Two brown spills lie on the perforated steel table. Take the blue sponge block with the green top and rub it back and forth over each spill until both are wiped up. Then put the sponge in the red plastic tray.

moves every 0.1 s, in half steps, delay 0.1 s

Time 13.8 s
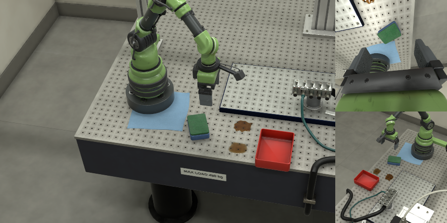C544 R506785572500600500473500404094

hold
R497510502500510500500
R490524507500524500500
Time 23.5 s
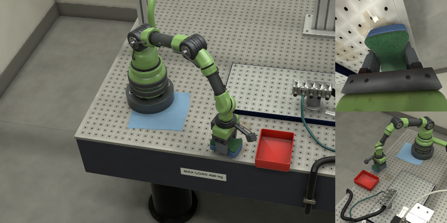C544 R519832557500600500448500415052

R559502508
R532502504
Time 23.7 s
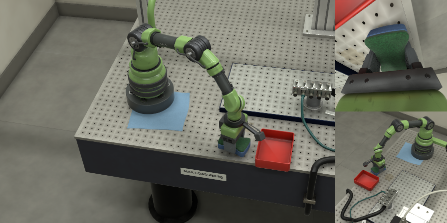C544 R526832558500600500448500415052

hold
hold
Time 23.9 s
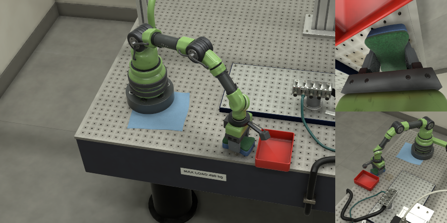C544 R528832558500600500448500415052

hold
R501474502
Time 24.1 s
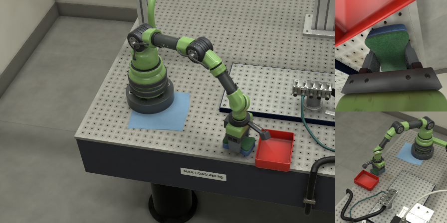C544 R528832558500600500448500415052

R501444502
R503420501498496494500
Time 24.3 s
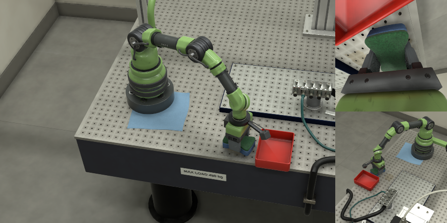C544 R528830558500600500448500415052

R508414497498492490500
R526428489495488482500
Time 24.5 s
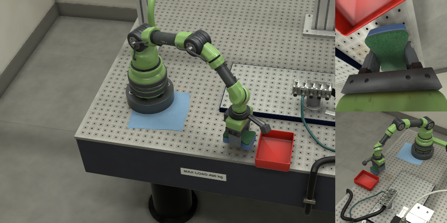C544 R528823558502600499449500414052

R550446480493484476500
R571470473490480471500
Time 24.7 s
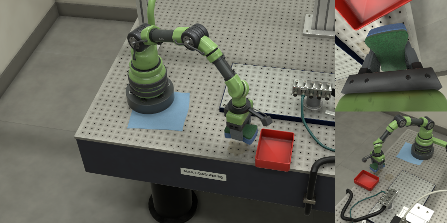C544 R530816557507600498452502412052

R583486469487478470500
R589496467486478469500
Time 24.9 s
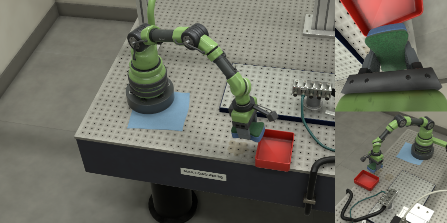C544 R539814554518598495459503409052

R591498466486480469500
R587498467486480469500
